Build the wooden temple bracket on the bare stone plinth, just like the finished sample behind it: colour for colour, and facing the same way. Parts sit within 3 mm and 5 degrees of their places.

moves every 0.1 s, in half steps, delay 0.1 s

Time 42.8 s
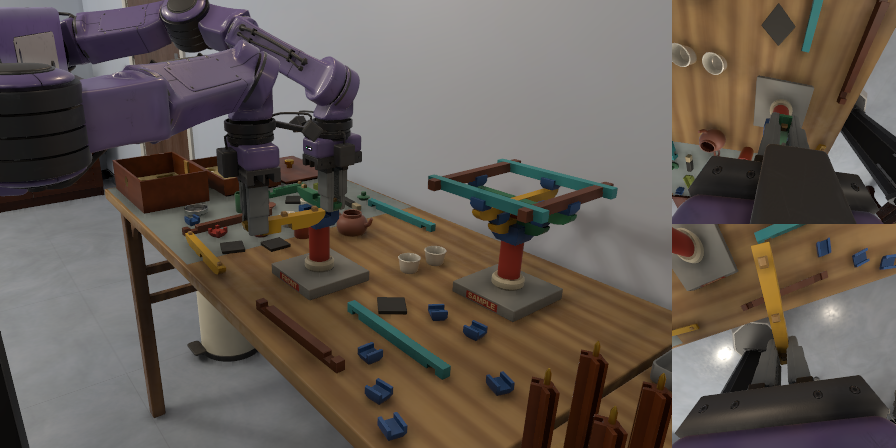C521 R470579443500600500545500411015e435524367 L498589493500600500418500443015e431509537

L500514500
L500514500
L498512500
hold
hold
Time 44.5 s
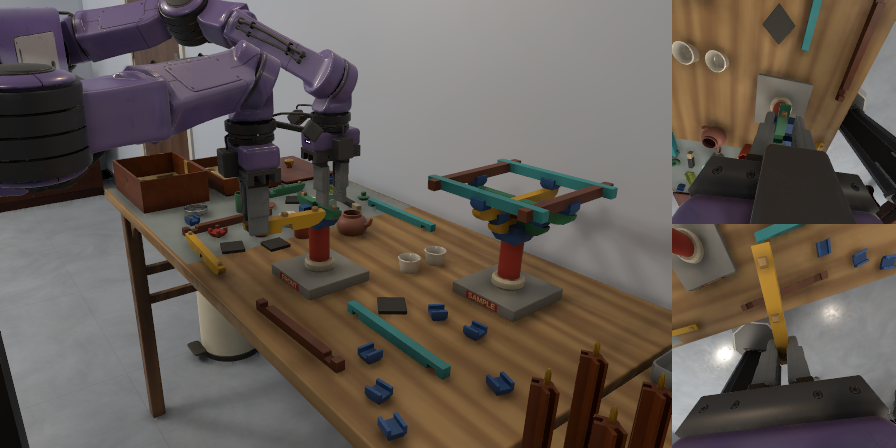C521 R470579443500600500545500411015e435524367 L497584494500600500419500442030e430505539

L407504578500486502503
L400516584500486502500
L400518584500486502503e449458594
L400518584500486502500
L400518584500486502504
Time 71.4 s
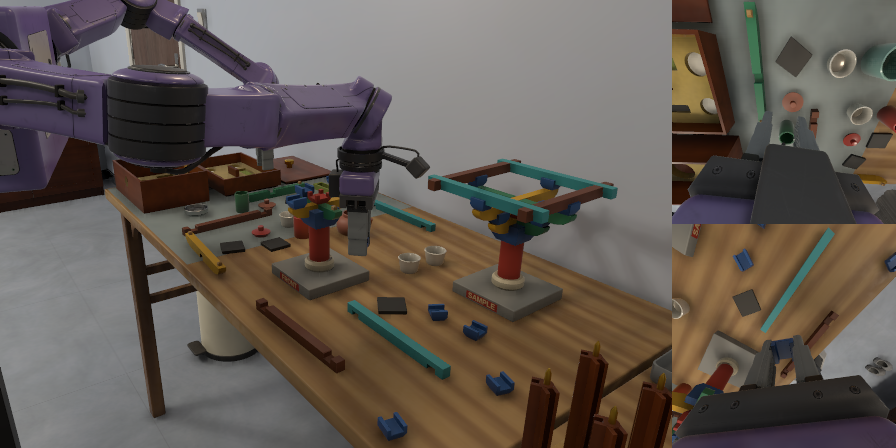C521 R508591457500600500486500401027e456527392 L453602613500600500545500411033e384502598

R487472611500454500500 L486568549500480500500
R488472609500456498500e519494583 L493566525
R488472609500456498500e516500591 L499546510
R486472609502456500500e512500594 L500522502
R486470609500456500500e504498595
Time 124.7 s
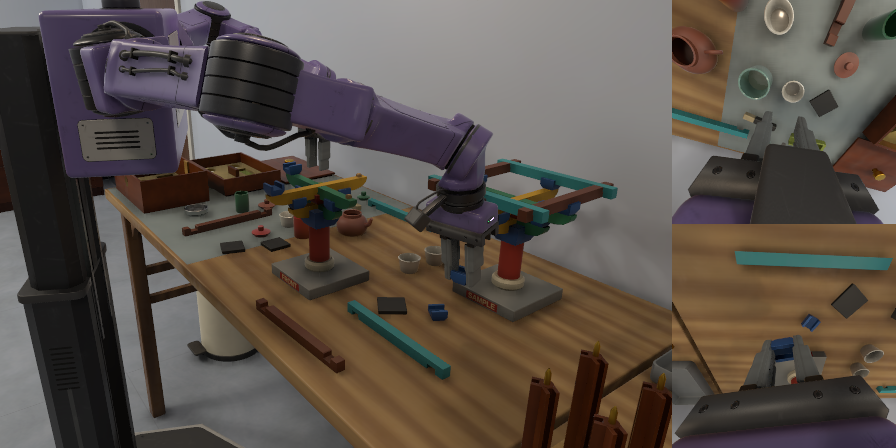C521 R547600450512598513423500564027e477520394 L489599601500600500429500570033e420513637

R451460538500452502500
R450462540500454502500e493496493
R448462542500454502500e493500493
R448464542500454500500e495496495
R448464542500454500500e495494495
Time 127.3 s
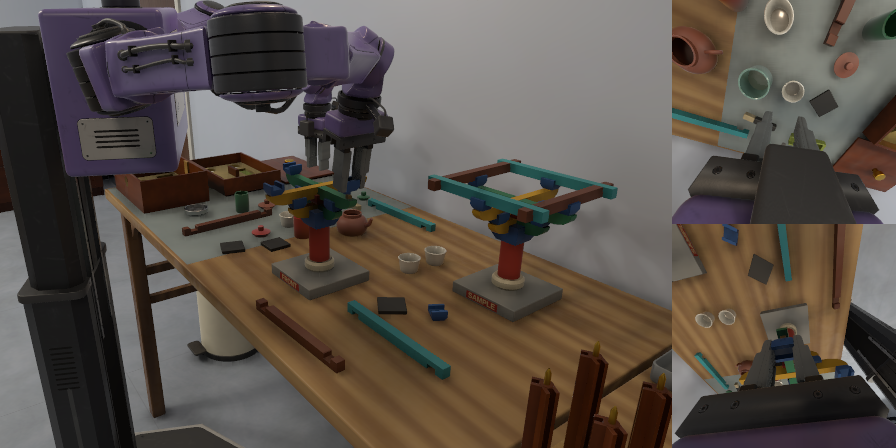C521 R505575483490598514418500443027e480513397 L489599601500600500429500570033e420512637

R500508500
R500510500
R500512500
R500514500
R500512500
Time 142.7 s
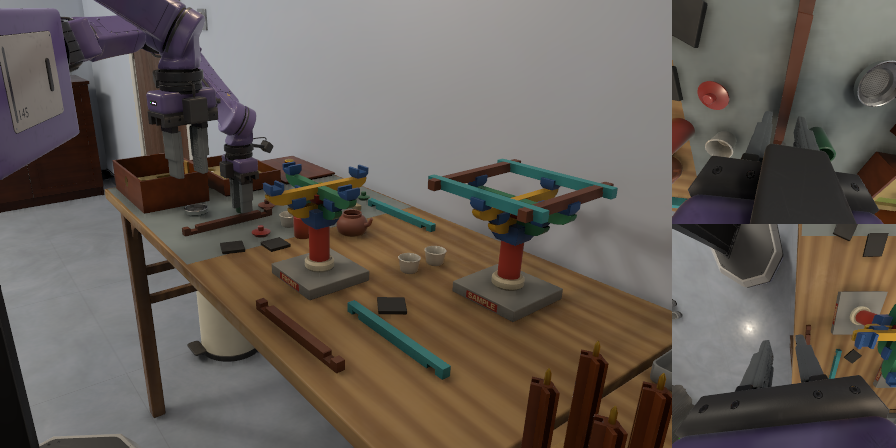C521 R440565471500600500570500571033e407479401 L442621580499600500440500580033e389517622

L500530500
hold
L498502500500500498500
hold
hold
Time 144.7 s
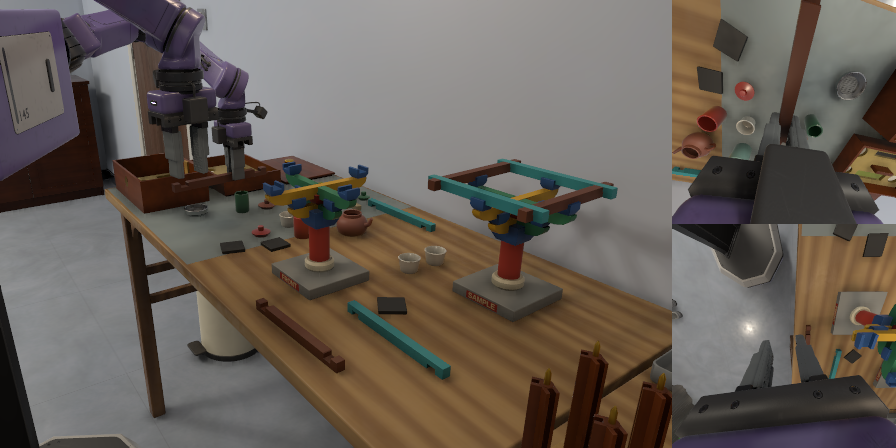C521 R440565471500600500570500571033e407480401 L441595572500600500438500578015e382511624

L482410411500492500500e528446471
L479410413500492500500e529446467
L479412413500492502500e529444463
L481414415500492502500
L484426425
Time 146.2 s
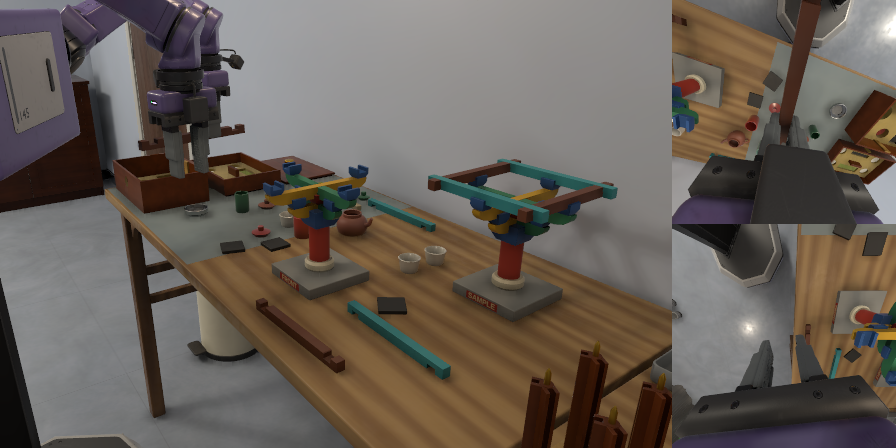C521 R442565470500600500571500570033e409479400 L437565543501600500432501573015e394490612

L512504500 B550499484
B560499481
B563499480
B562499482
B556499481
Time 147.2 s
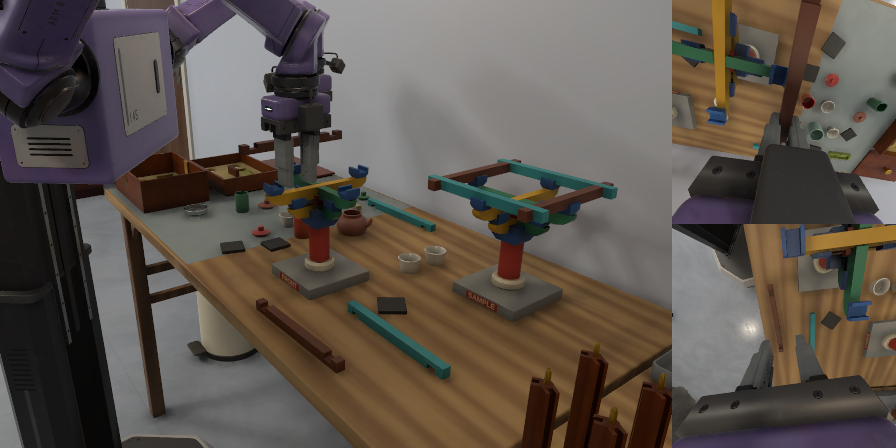C521 R485566461499600500577501563033e443479394 L486567533500600500439500579015e448490606

hold
hold
hold
hold
hold
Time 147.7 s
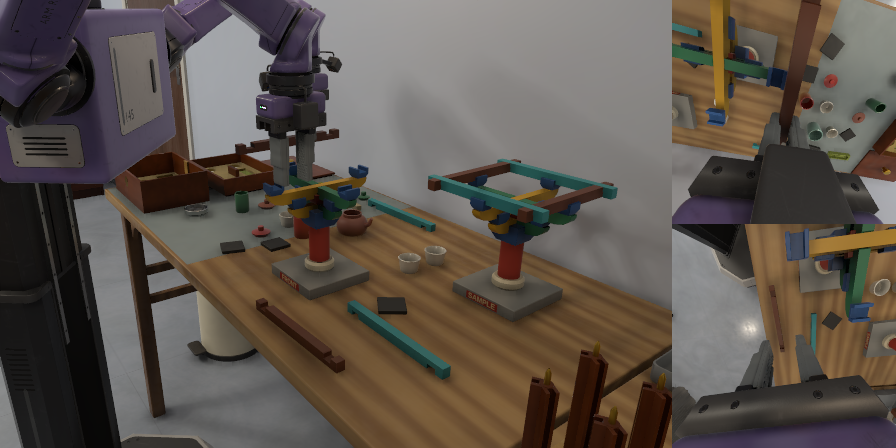C521 R483566461500600500577500563033e442479394 L485566533500600500439500579015e448490606

hold
hold
hold
hold
R498526498 L505506480500504500500
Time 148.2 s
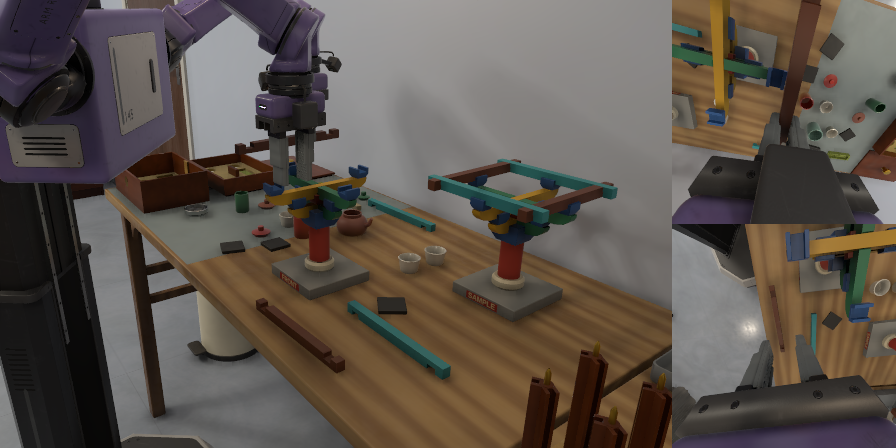C521 R483566461500600500577500563033e442479394 L485566533500600500439500579015e448490606

R493552493500502500500 L507514465500508500500
R485586488e524528499 L507530461500508500500
R486606484500504500500e533538498 L506540471
R484620484500504500500e538546501 L504532486
R483622488500504500500e541548507
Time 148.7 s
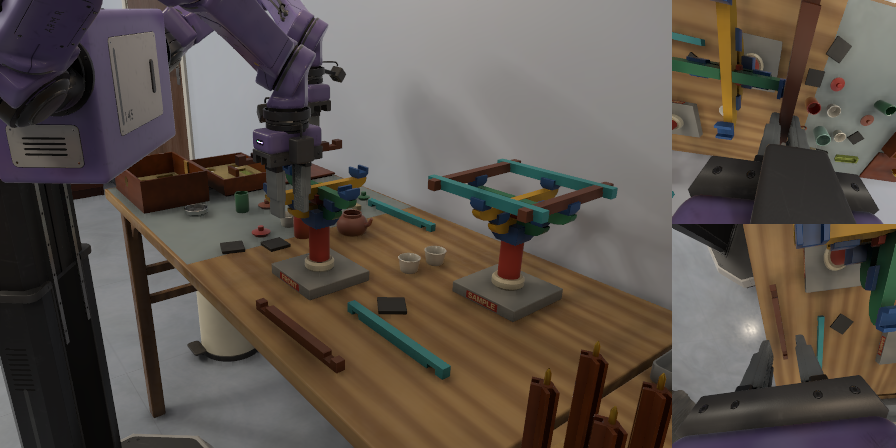C521 R481583458500600500579501562033e448485395 L486572527500600500442500582015e454490600

R483620490e541550509
R485618490500504498500e542552516
R489612490e542554518
R491606493e540554521 L500500498
R497590496e534550519
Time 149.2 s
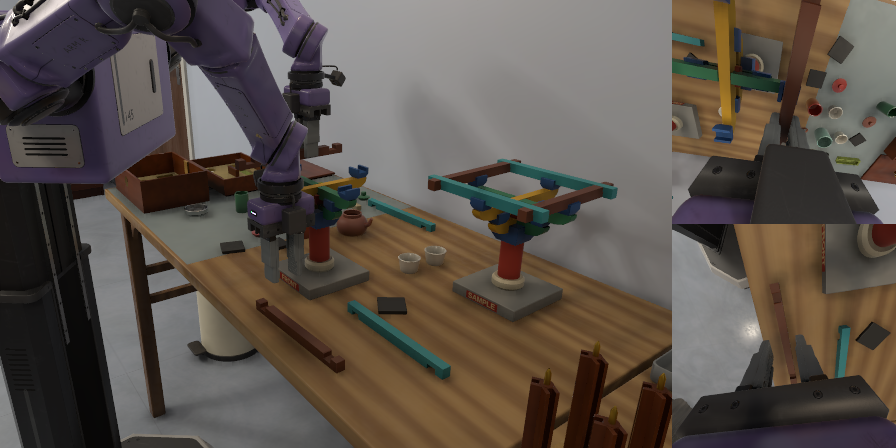C521 R478606456500600500580501560033e455495397 L486572527500600500442500582015e454491600

R498572498
R500544500
hold
R500504500
hold
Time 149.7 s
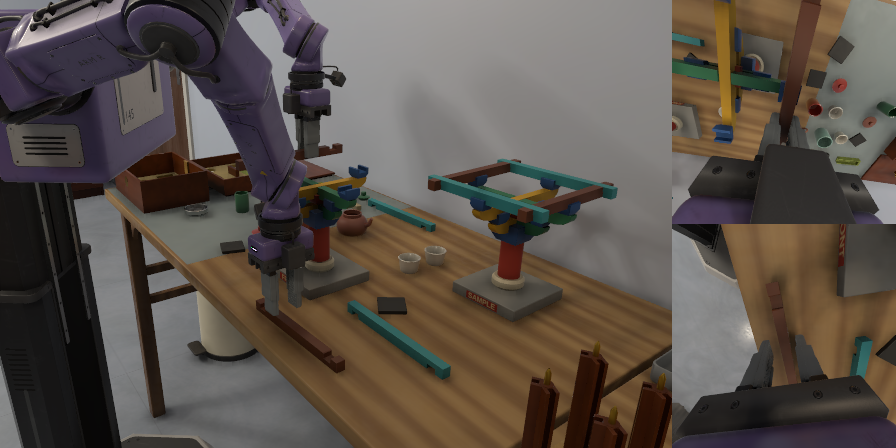C521 R478619456500600500580500560033e461503401 L486572527500600500442500582015e454490600

hold
L500502500500502500500
L502504500
L502508500
L502510500
L500512500
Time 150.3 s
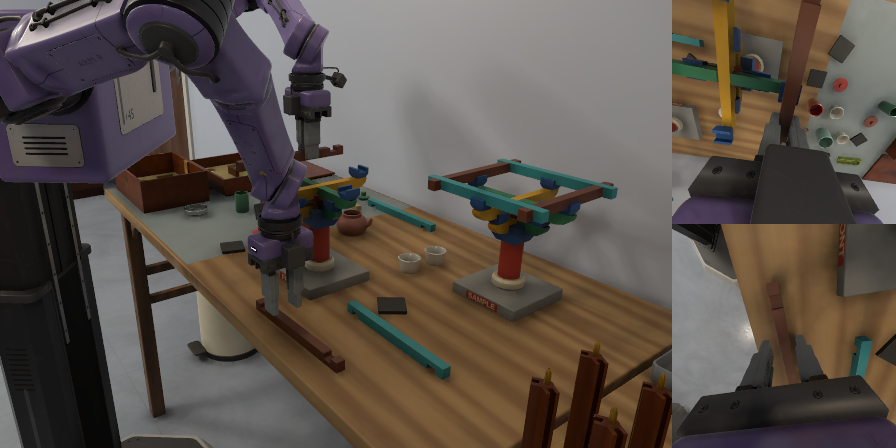C521 R478619456500600500580500560033e461503401 L486574527500600500443500582015e455491600

L498514500
L498514500
hold
hold
hold
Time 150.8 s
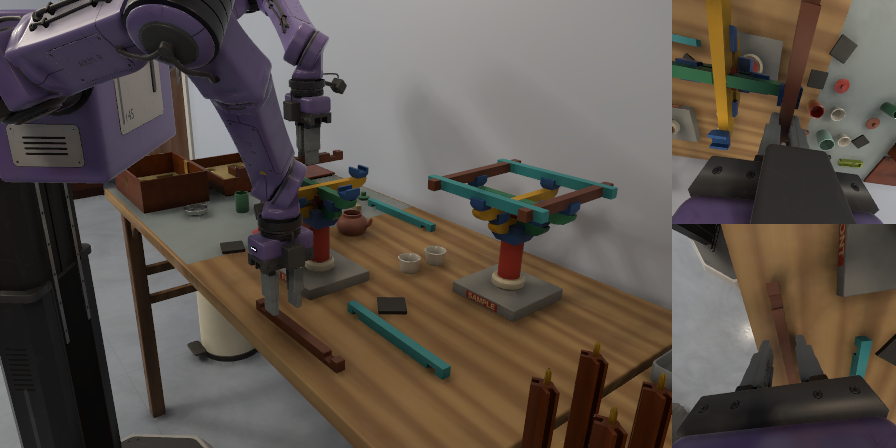C521 R478619456500600500580500560033e461503401 L486576527500600500443500582015e455492600

R500516500 L500500500500500500512
R500532500
R500546500
R500544500 L500496500
R500530500e506524499 L500472500
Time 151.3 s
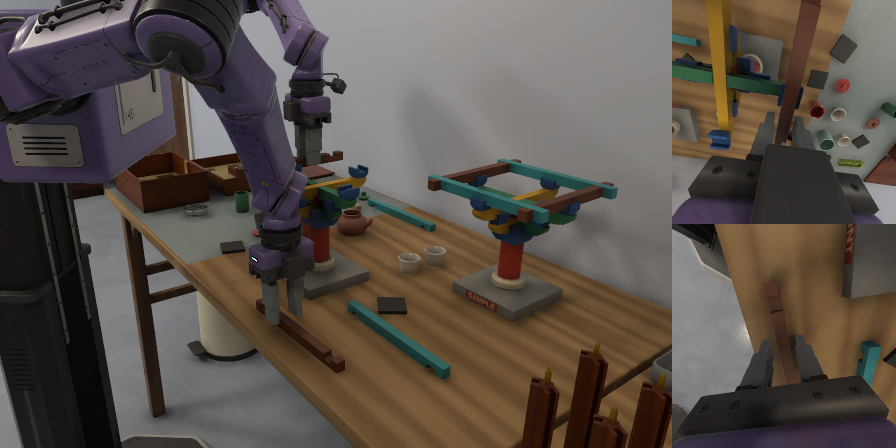C521 R478624456500600500580500560033e462505402 L486576527500600500443500582027e455492600

R500514500502500500475e501514494 L499448506
R498502500 L503448527500488500500
L505470551500474500500
L510504576500462500500e457518551
L513526588500456500500e456534557
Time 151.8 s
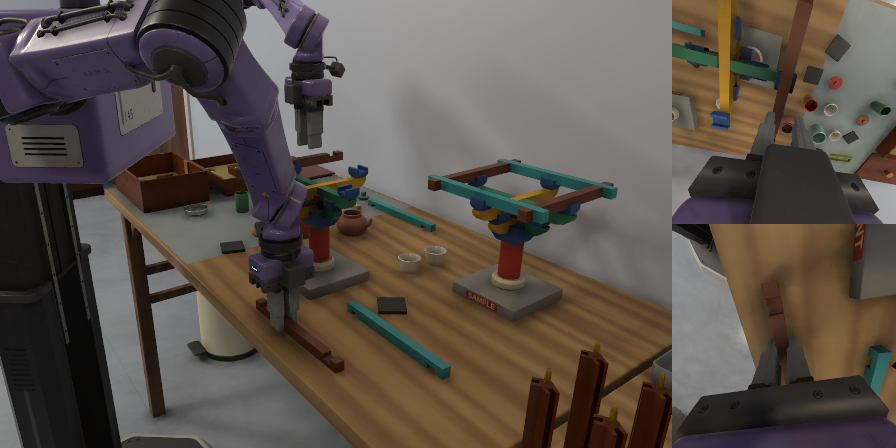C521 R478627456500600501580500560015e463508402 L487568532500600500436501577027e450490603

L514538595500454502500e456542557
R502494500 L514540595502454500503e455542553
R500472500 L516540593502454500500
R500444500 L516540591502454500500
R500416500e472444480 L523540588502452500500
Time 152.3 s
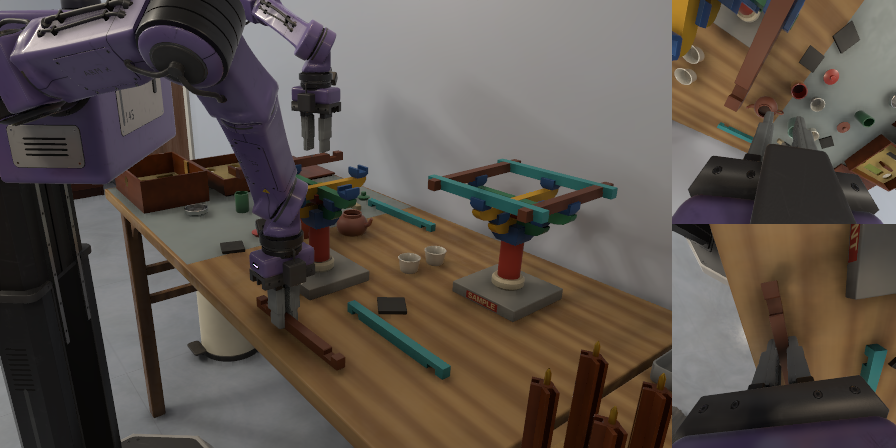C521 R478623456500600501580500560015e462506401 L490577554500600500412500548030e439500617

R504402499e465440475 L529540585500452500500
R512402498498494502500e463446471 L536540579502454500500
R523410495498486502500e467458475 L543540572500454500500
R533426494500474500500 L550540567502454500500
R539440493500464500500 L558540562502454498500
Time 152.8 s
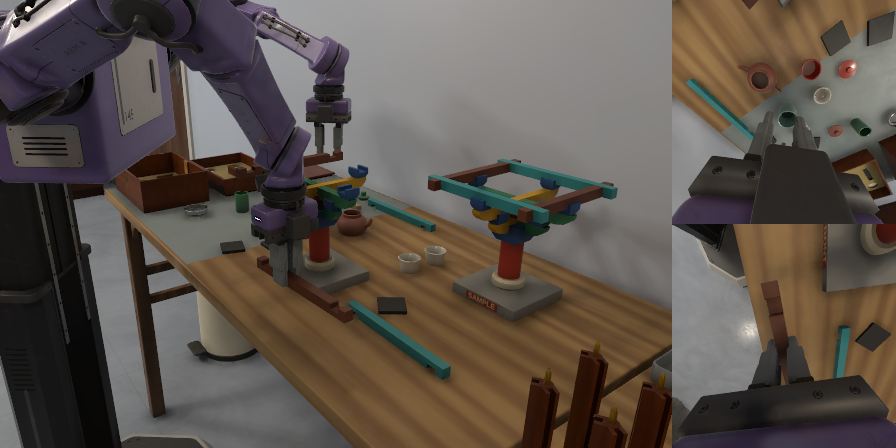C521 R481603455500600500576500565015e454495396 L498586571500600499401500514030e435505620

R545450492500456500500 L565540559502454498500
R549454492500454500500 L570538554500454498503
R551456493500454500500e496508487 L576538548500452500500e548504472
R551456495500454500500e499510492 L581538543500454500500
R549456496500454500500e501508494 L586538540500454500500
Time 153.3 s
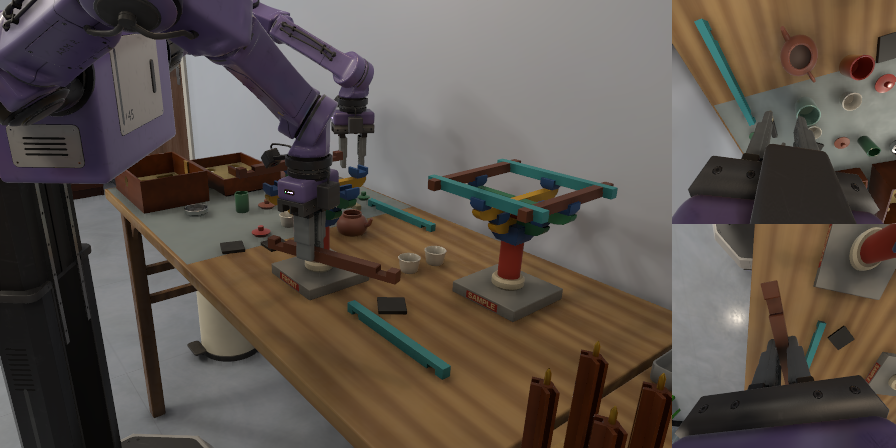C521 R492592454500600500550500587015e452495393 L513595583499600500402499478033e444506616

R546456500500454500500e502504500 L588540538500454498500
R538458505500454500500e503502504 L584544535500454498500
R531458512498454500500e505500507 L576550532500456498500
R524456519498454500500 L563560527500464498500
R519456525500454500500 L550574521500474498500
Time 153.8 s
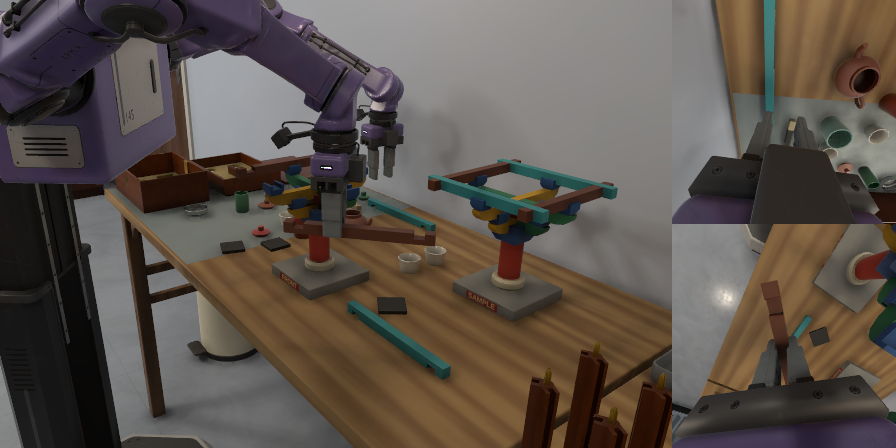C521 R499584455499600500520500598015e453495393 L529604591499600500414499450033e456509607

R512456530500456500500 L533580512500486498500
R506456533500456500500 L517574506
R499456540500454500500 L506550501
R494456546500454500500e510494519
R489456551500454498500e510496519
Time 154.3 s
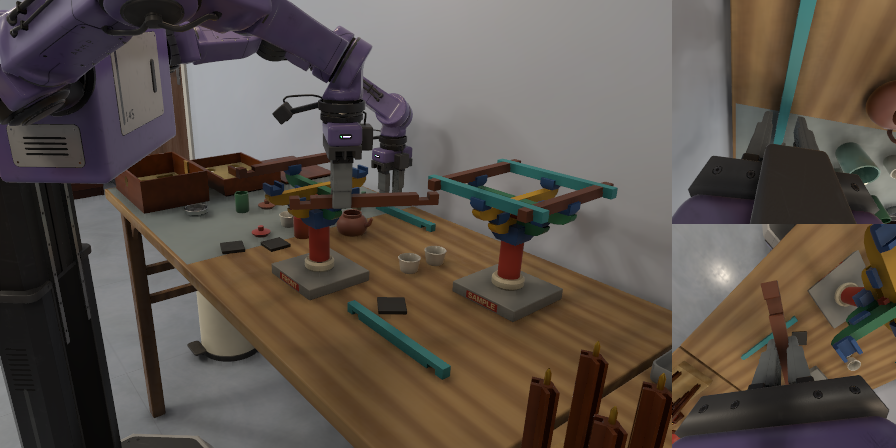C521 R501574462499600500486500599015e455494397 L535618593499600500419499442033e464519600

R487456551500454500500
R486462549500454500500
R488470547500456500500
R488488543500460500500
R489504537502468500500 L500500500
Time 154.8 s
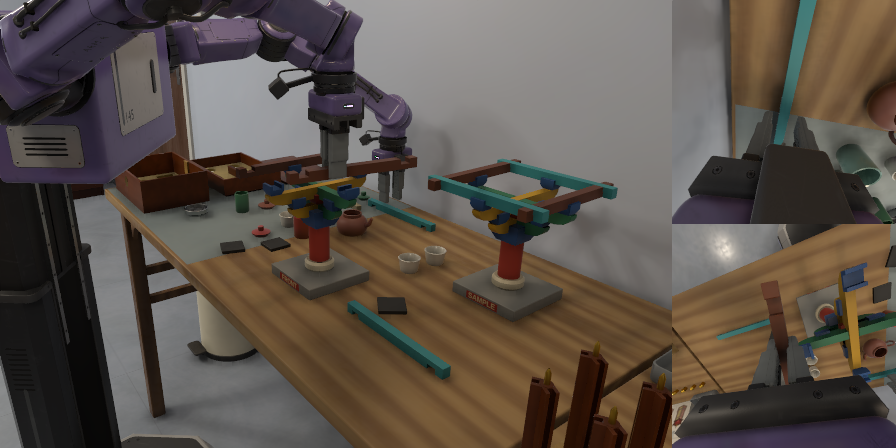C521 R499566473500600499453501588015e457492402 L535618593500600500418500442033e464519600

R493528525502480500500e519524513
R496544516
R497540508
hold
hold
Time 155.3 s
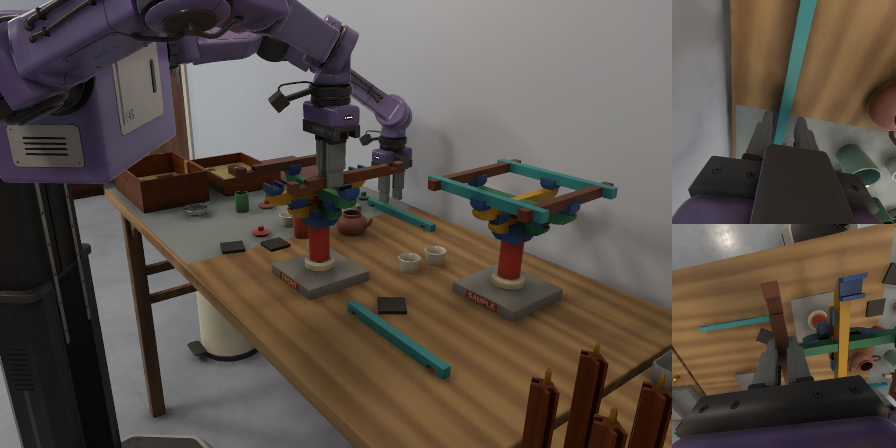C521 R497572477500600500443500582015e460496405 L535619593500600500418500442033e464519600

hold
hold
R500500498500498500500
R502502500
R502506502
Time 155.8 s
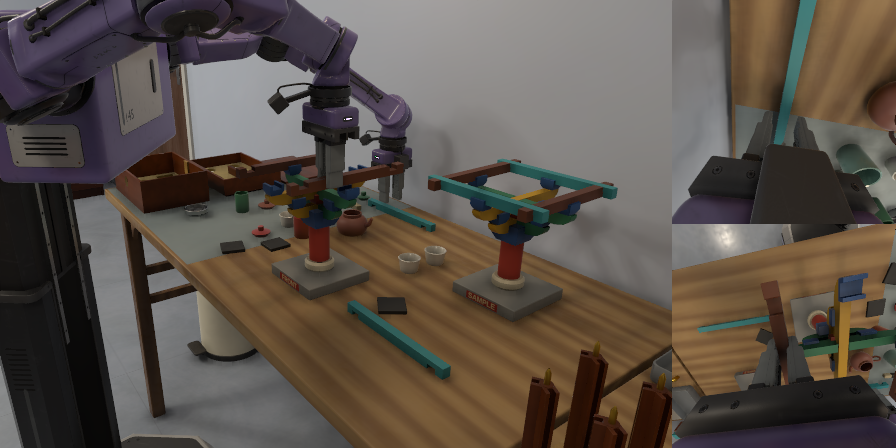C521 R497572477500600500443500582015e460496405 L535619593500600500418500442033e464519600

R502508502
R500512500
R500512500
R498514500
R498512500
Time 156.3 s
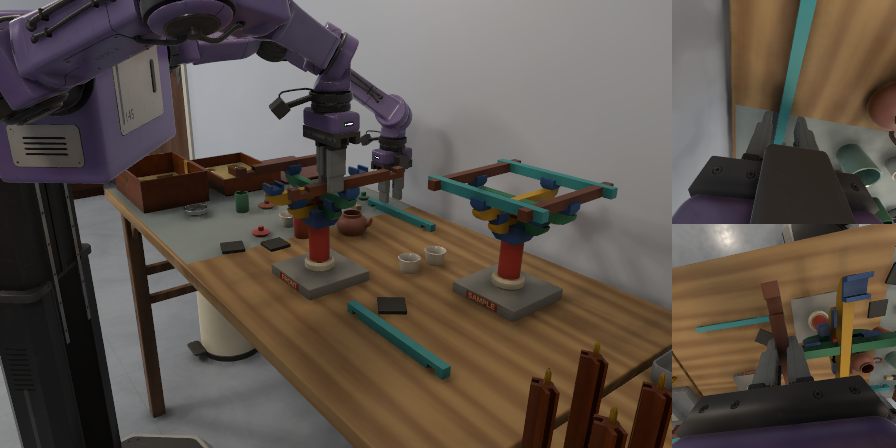C521 R498575478500600500442500582015e461497406 L535618593500600500418500442033e464519600

hold
R500502500
hold
hold
R500500500500500500512 L500516500
L500532500
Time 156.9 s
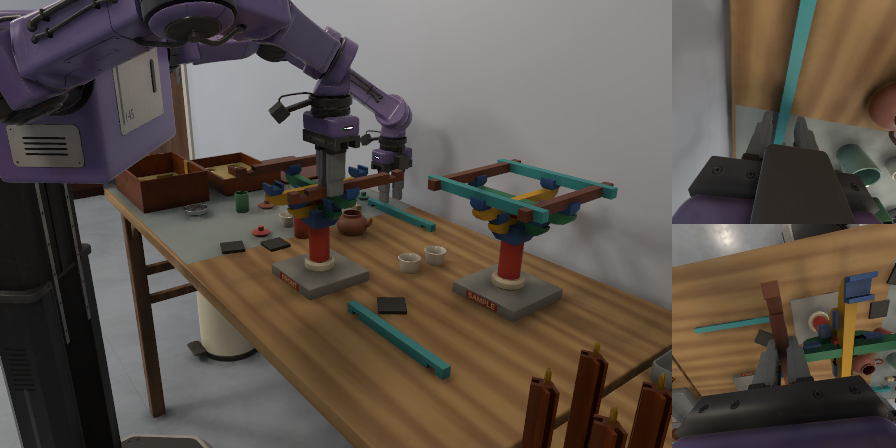C521 R497576478500600500442500582027e461497406 L535619593500600500418500442033e464520600

L500546500
R500494500 L500542500
R500470500 L500528500
R503446496500498500500e489480494 L500512498500500500475
R508440489500488500500e487484488
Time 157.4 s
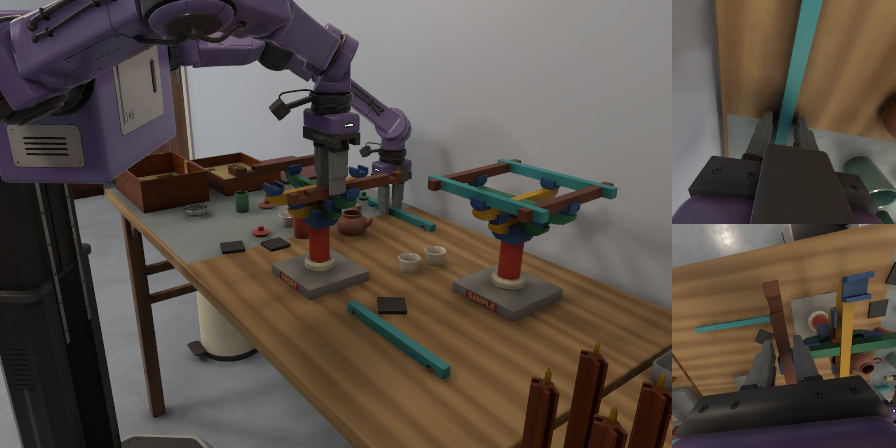C521 R498573478500600500442500582027e461497406 L535626593500600500418500442033e466524597

R515456478500478500500 L498500500
R522486469500468500500
R527512463500460500500
R530532460500456500500
R532540458500454500503e505546476 L500494500
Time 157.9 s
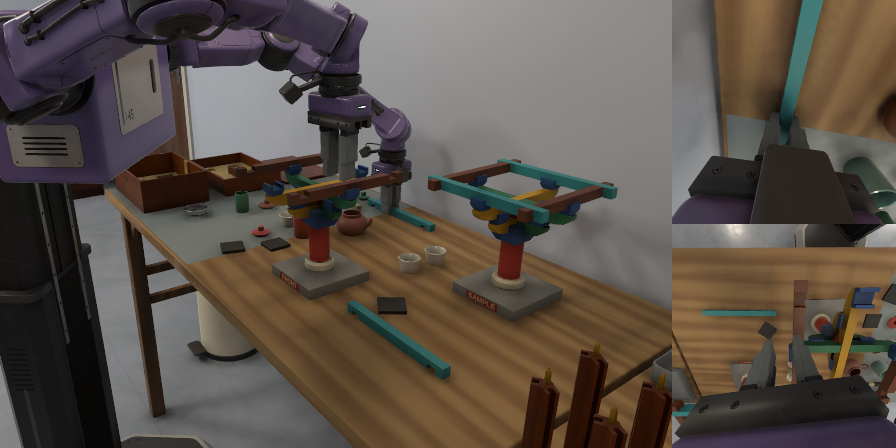C521 R501568472500600500427500568027e459496402 L535627593500600500418500442015e466525597

R532544458500454500500e505546478 L500470500
R532544458498454500500e503548478 L500442500
R530544458498454498500 L500412498
R530544456500454498500 L495398493e474446529
R530544458500452500500 L489392474
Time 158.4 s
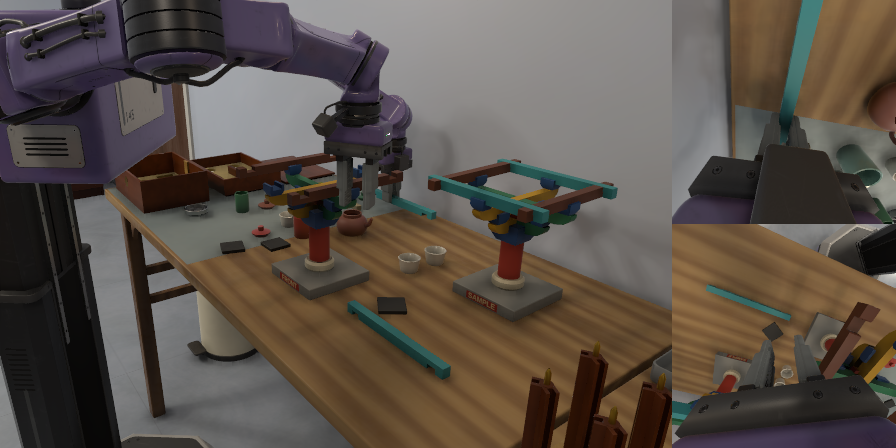C521 R508578463500600500408500539030e460506397 L535616593500600500418500442015e464519600

R532544456500454500500 L480396453
R530544458500454500500 L470408425500500500500
R532544458500454498500 L460420408
R532542456500454498500e498544488 L454430393
R532542458500452498503 L450434387
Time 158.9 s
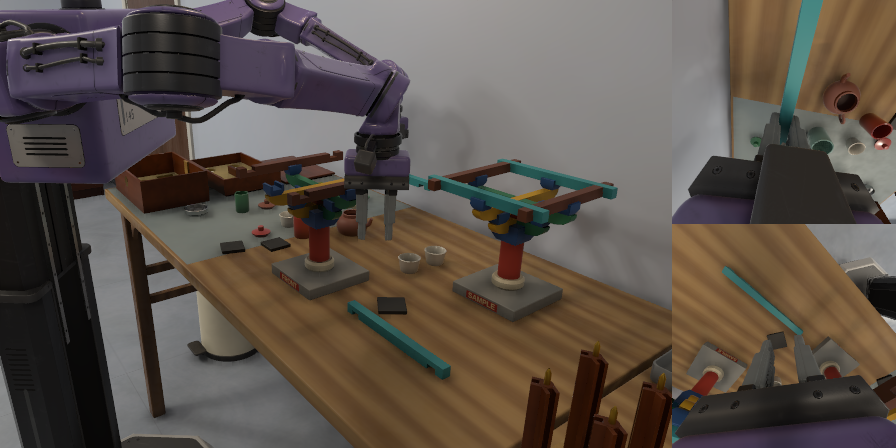C521 R515587454500600500400500505030e459514394 L530596580501600500418501442015e458505604

R530544458500454500500 L450436387e492450483
R532544458500454500500 L450436387e495454479
R530544458500454500500 L452436387e497454473
R530544460500454498500 L450436387e500450466
R525548463500454498500 L451434385500502502500e502450458
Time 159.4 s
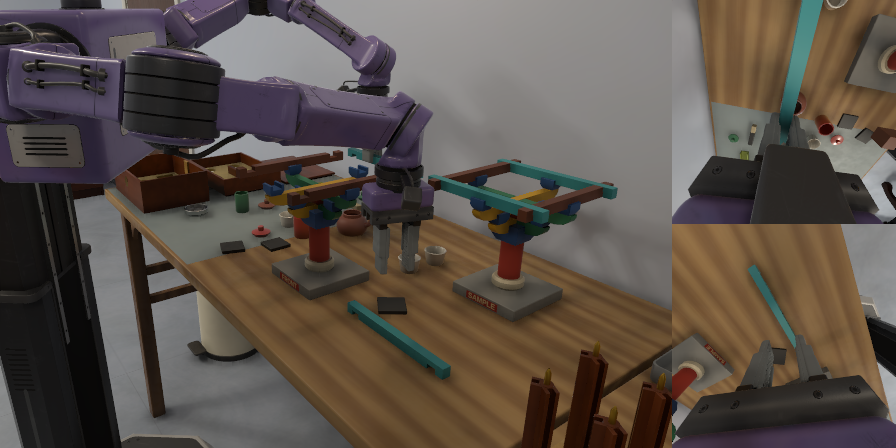C521 R523598444499600500406500466033e459524393 L518581553501600500418501442015e456491599

R525552467500456498500 L451434385
R522564473500464498500 L452436387
R519574476500476500500 L454438391
R512580483500488500500 L460446406
R507574491 L468456423e501472464
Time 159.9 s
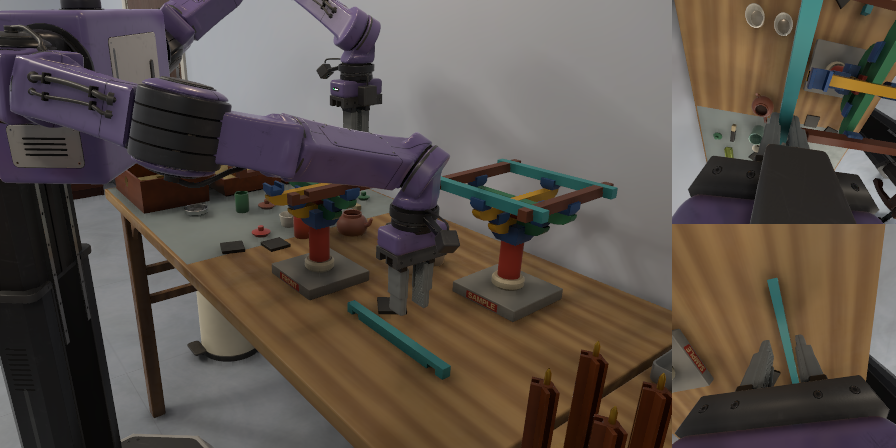C521 R527610438499600500416500445033e459531394 L509568531500600501418500443015e456482590

R503550494 L480474453
R500524500498500498500
hold
L500500502
R500498500
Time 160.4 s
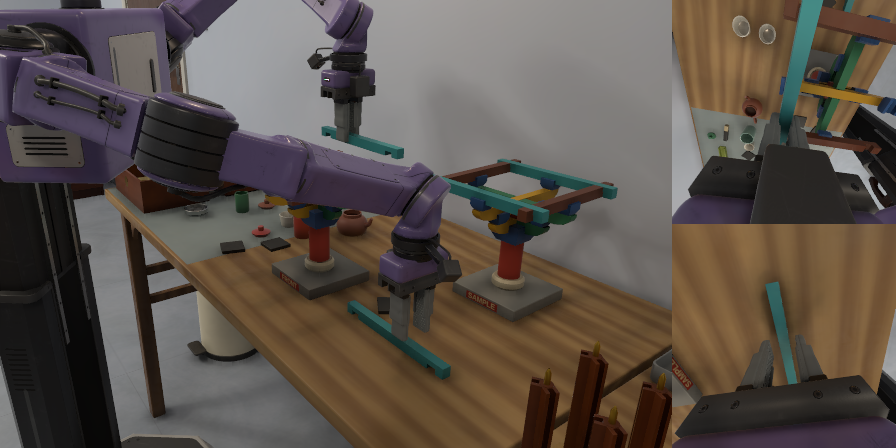C521 R528619437500600500417500444033e460535396 L506564523500600500418500443015e456479584

hold
hold
R502516500 L500512500
R502532500e499524508 L500524500
R500546500 L500534502
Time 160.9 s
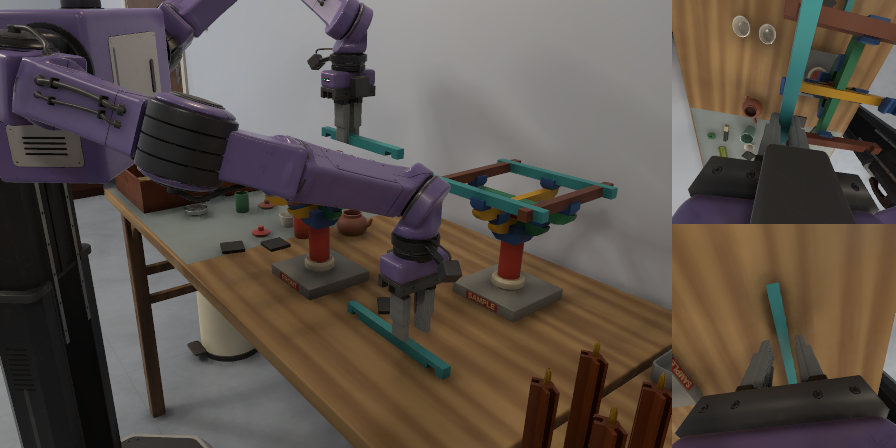C521 R528620437500600500417500444033e460535396 L506565523500600500418500443015e456479584

R500544498 L500532500
R500528500 L500522500
R500514500
L498502500
hold
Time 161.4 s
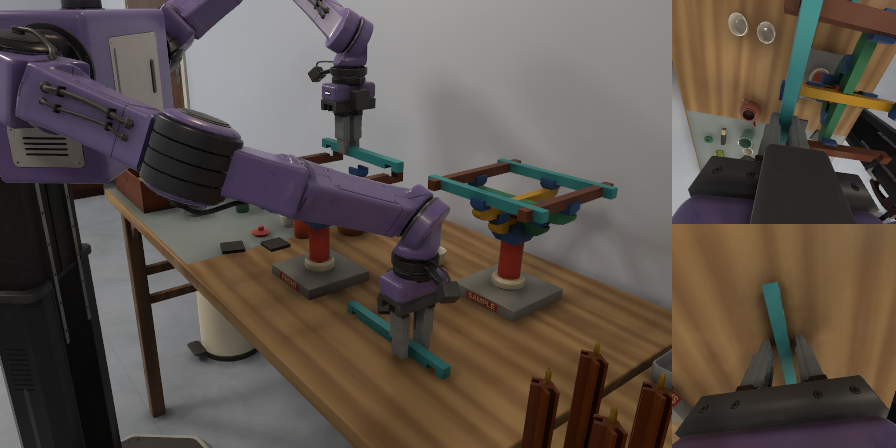C521 R528627437500600500417500444033e461540399 L506570523500600500418500443015e458481584

hold
R500500500500500500475
hold
hold
hold
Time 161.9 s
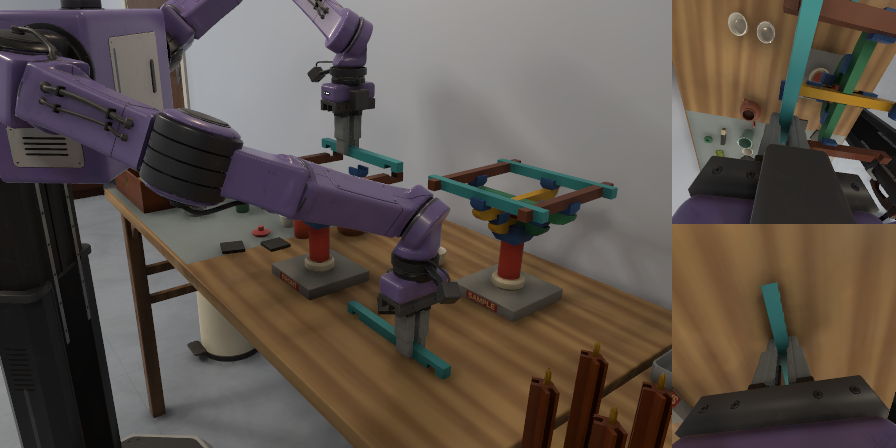C521 R528627437500600500417500444015e461540399 L506570523500600500418500443015e458481584

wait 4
R500482500
R500456500
R498424500
R494404501e490456470
R480396497
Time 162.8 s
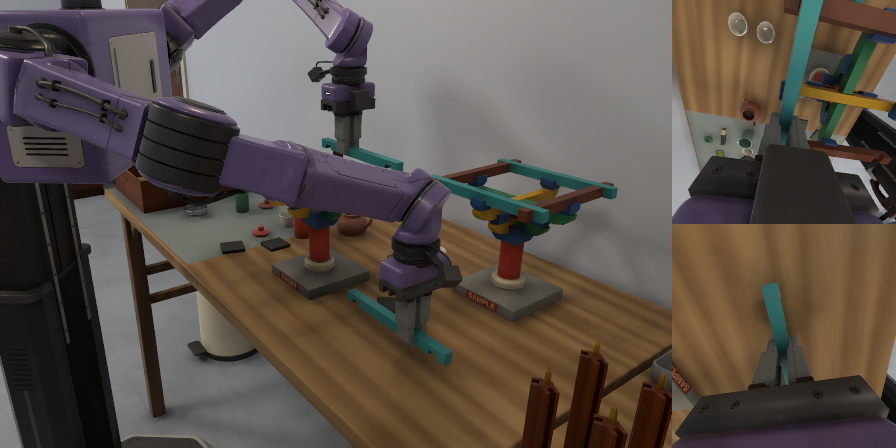C521 R528616437501600500417500444015e460534395 L506570523500600500418500443015e458481584

R459398493
R429410485
R400426477e438460423
R380442474e422468417
R370450473e415480422
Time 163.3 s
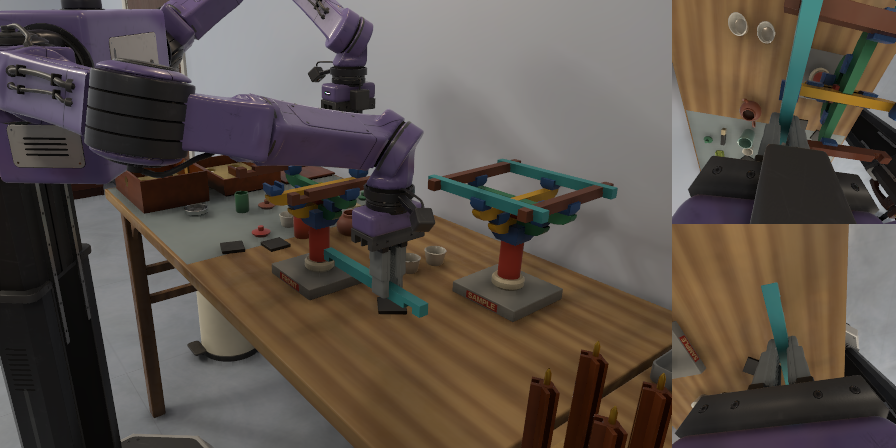C521 R515599434501600500417501444015e453525385 L506570524500600500418500443015e458481584

R370452477502498502500
R371450485
R376446504
R383440527
R402436558
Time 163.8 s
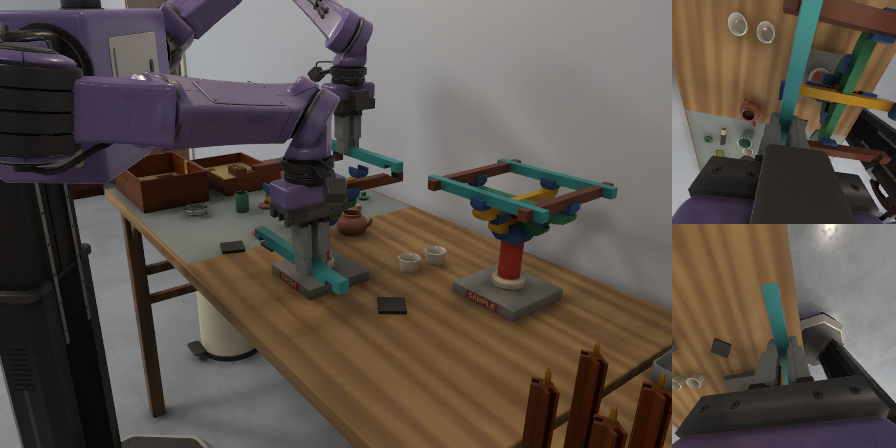C521 R488588431502600501417502444015e434521370 L506570523500600500418500443015e458481584

R426436585e524472515
R456440607e563468539
R480444622500498502500
R495448628500498502500
R505452632
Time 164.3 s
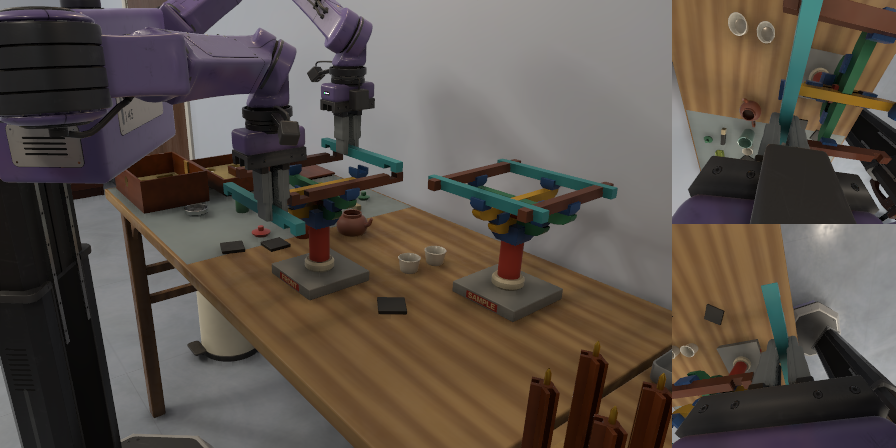C521 R476574451501600500418500443015e439514373 L506570523500600500418500443015e458481584

R507454630e589456603
R509458628e579462605
R508476610e562478593
R506508579
R502528545
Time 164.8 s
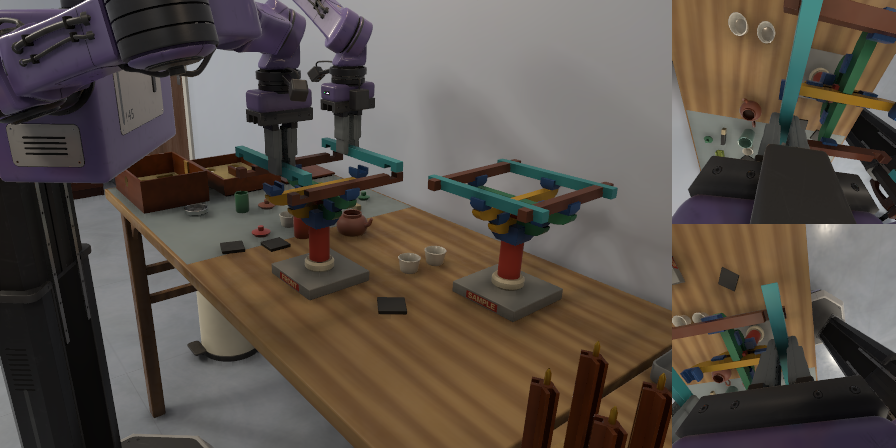C521 R478566477500600499418500443015e458504395 L506570524500600500418500443015e458481584

hold
R501510504
R500502500
hold
hold
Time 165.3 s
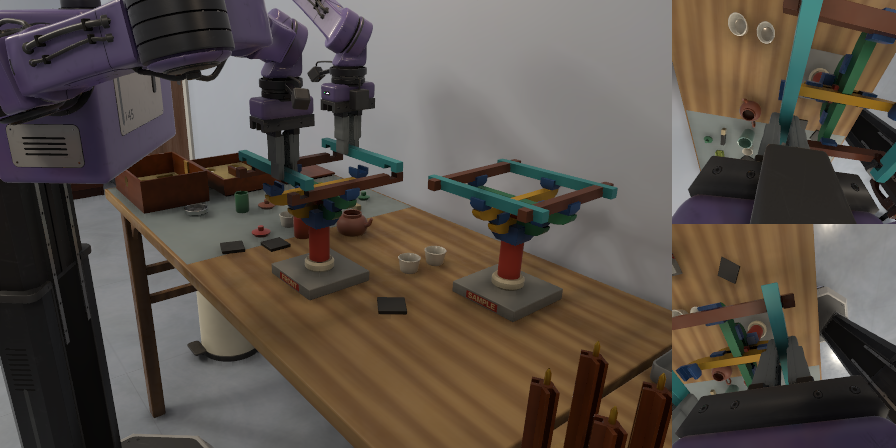C521 R478570481500600500418500443015e461505399 L505570523500600500418500443015e458481584

R500502500
R500504498 L500504500
R500508498 L500506498
R500512500 L500510498
R500514500 L500512500
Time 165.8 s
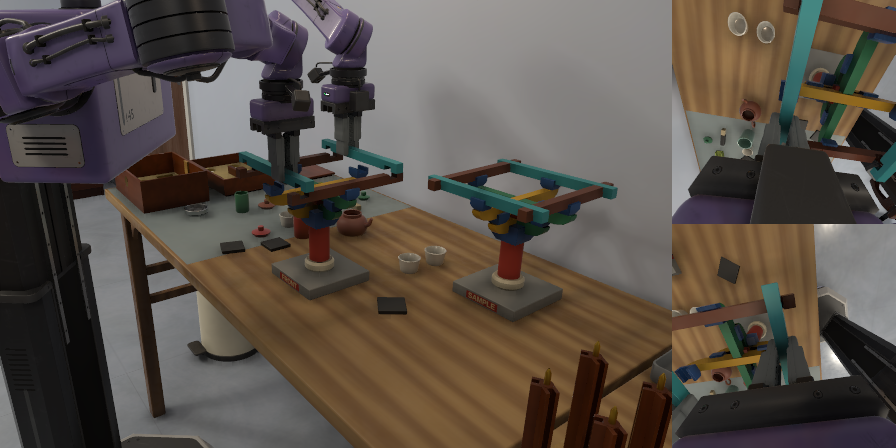C521 R478571481500600500418500443015e461506399 L506570523500600500418500443015e458481584

R500514500 L500514500
R500512500 L500514500
R500512500 L500514500
R500514500 L500514500
R500514500 L500514500
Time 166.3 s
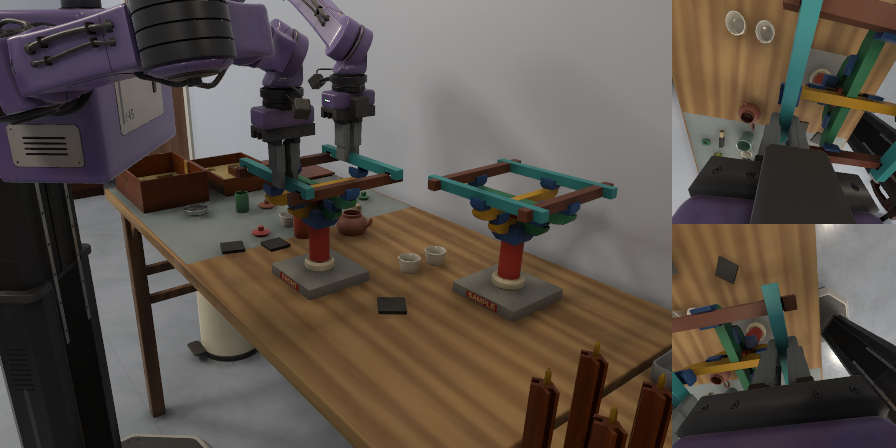C521 R478574481500600500418500443015e461507399 L506574523500600500418500443015e459482583

R500514502 L498514500
hold
R498504500
L500500500
hold
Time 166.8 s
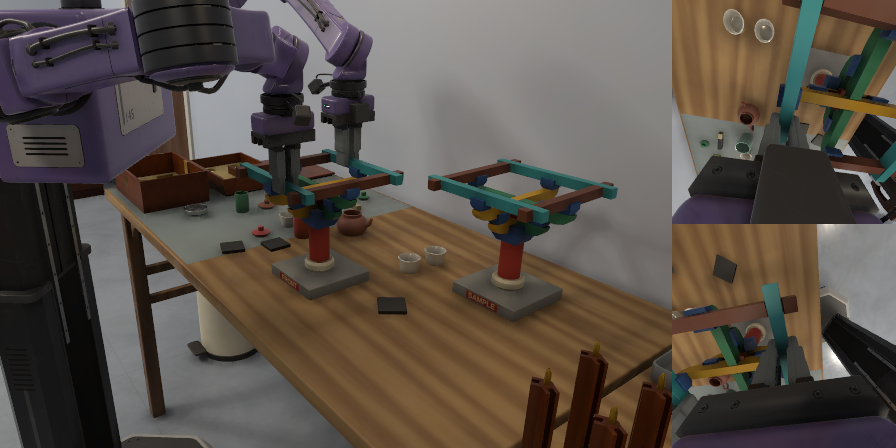C521 R478576481500600500418500443015e462508400 L506576523500600500418500443015e460483583

R500500500
R500500500500500500512 L500500500500500500512
hold
hold
hold
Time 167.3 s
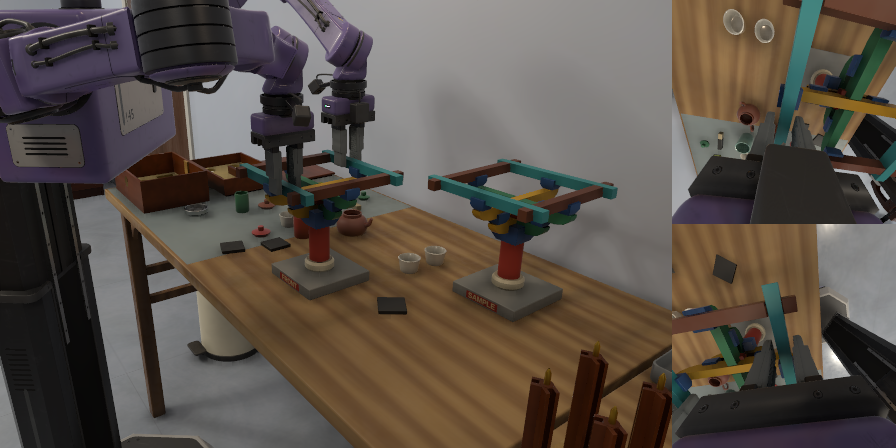C521 R478576481500600500418500443027e462508400 L506576523500600500418500443027e460483583

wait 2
R500496500 L500496500
R500474500e497494496 L498478500
R499448494500500500511 L496454501500500500510
R495440465 L481442520
R487448428500500500522 L462446541500500500513e452480554
R482470393 L439464565e439490577
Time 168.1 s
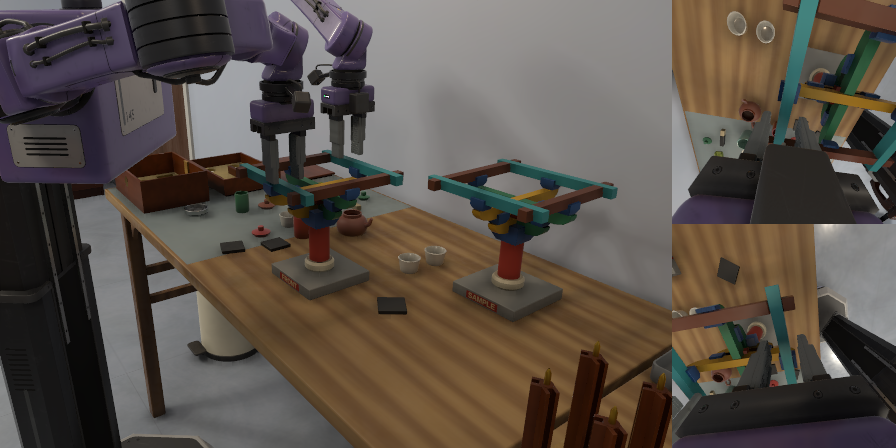C521 R478568478500600500418500443050e458505394 L504569525500600500418500443049e455479587

R480486374500500500512 L427482577500500500513
R479498368e403530394 L420496586
R479500368498500502507e396534403 L420500588500500500507
R481500385 L429502577
R484500405 L444502559
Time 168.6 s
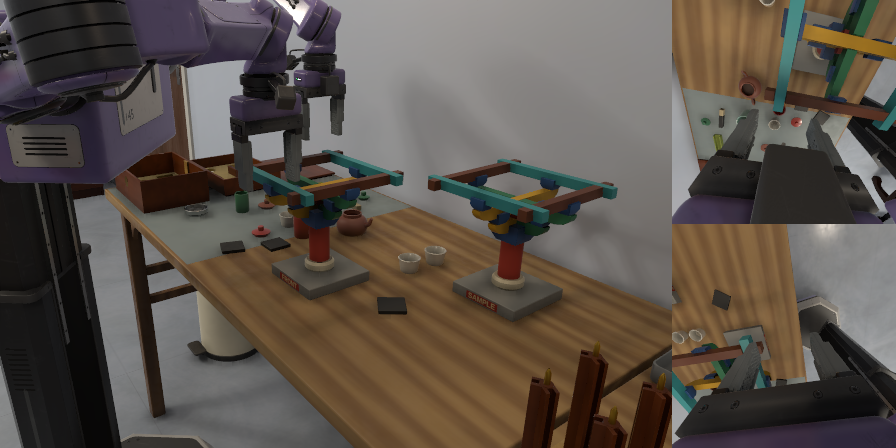C521 R474565454501600501418501443070e441508376 L490565540501600499418500443070e442480603

R492500440 L465502536
R498502469 L485502518
hold
hold
hold
